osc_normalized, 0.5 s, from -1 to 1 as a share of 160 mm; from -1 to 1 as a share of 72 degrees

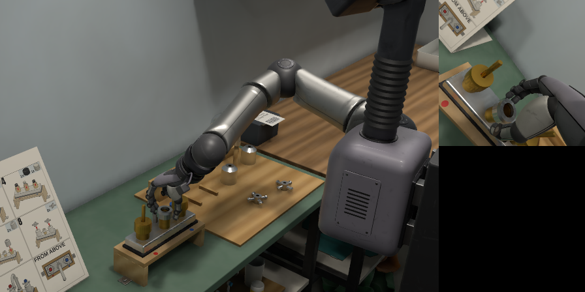R 467 55 128, -1 0 -100, 100 -7 -1, 44, tips 13 11 104, 20 67 105, 6 68 105, -8 34 55. Base. Camera -210 1127 928, 41 -79 -45, -87 -49 7

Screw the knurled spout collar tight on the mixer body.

[-0.003, -0.004, 0.000, -0.006, 0.001, 0.707, -0.11, 0.000, 0.000, 0.000, 0.000, 0.000, 0.000, 0.000, 0.000, 0.000, 0.000, 0.000, 0.000, 0.000, 0.000, 0.000]
